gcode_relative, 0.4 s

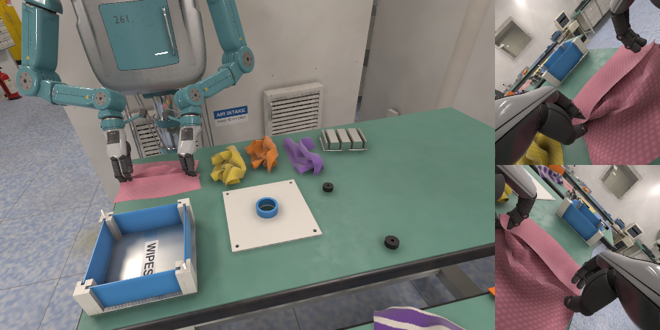R 373 -103 30, 1 -1 -100, 100 -2 1, 25, tips 15 27 124, 21 67 125, 4 67 125. L 390 86 14, 2 1 -100, -99 16 -1, 0, tips 16 -40 122, 21 -54 124, 4 -56 124. Base. Camera 1102 175 503, -81 10 -57, 18 98 -8

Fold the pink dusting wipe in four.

T1 G91 G1 X0.5 Y0.1 Z11.9 A0.0 B0.0 C0.0 S26.1
T1 M100 (middle) 0.0 1.2 -0.7
T2 G91 G1 X0.0 Y0.0 Z0.0 A0.0 B0.0 C0.0 S0.0
T2 M100 (thumb) 0.1 -1.1 -0.5
